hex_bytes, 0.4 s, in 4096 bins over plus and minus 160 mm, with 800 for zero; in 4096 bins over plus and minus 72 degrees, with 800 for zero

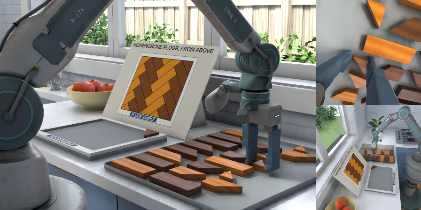R 222 361 1072, -1 100 1, -66 -1 75, 43. Base. Camera 379, 0 20 98, 100 1 0

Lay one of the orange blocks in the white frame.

7FD8058058008008009EA800800800
